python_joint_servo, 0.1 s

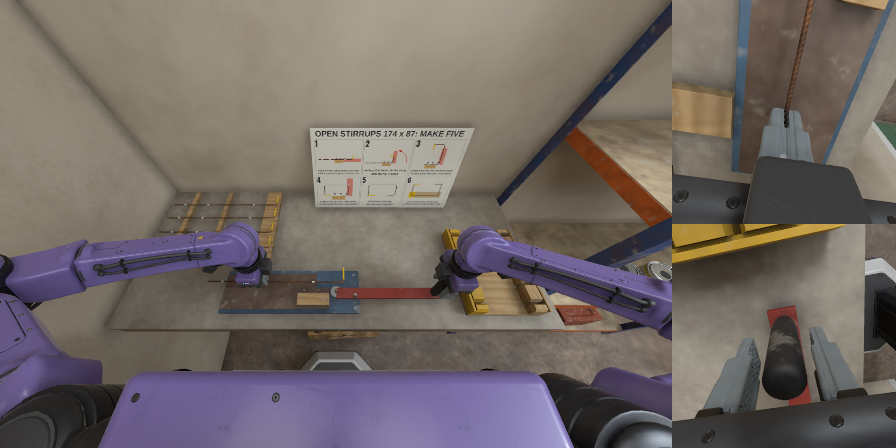R joints 111 84 47 136 -79 -88 -10, 337 -293 79, 0 -1 -100, -100 0 0, 46. L joints 89 65 68 132 -81 -88 5, 357 210 65, 0 1 -100, -100 0 0, 3. Torso joints 826. Base. Head 0 55. Camera 122 0 681, 57 0 -82, 0 -100 0
right.servo_j([1.933, 1.461, 0.824, 2.375, -1.382, -1.528, -0.181])
right.gripper.move(0.046)
left.servo_j([1.553, 1.128, 1.184, 2.298, -1.409, -1.532, 0.089])
left.gripper.move(0.003)
torso.move(0.826)
base.move(0.000, 0.000, 0.000)
head.move(-0.001, 0.959)

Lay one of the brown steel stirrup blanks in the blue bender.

right.servo_j([1.934, 1.463, 0.825, 2.376, -1.380, -1.530, -0.181])
left.servo_j([1.522, 0.928, 1.188, 2.300, -1.439, -1.525, 0.294])
left.gripper.move(0.000)
head.move(-0.001, 0.958)
